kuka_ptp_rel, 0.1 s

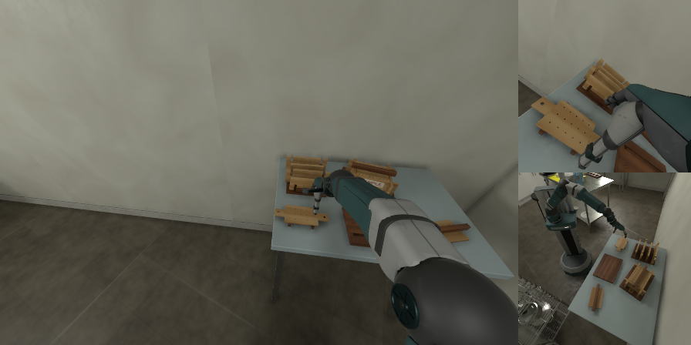R joints -60 41 77 24 7, 389 617 1022, -6 4 -100, 58 82 0, 96, tips 15 -12 123, 21 106 124, 4 106 125. Torso joints 649. Base. Head 65 41. Camera -24 249 1609, 32 68 -66, 90 -43 0

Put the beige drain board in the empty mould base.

PTP_REL {A1 -0.61, A2 2.50, A3 -2.15, A4 -0.36, A5 -0.03}
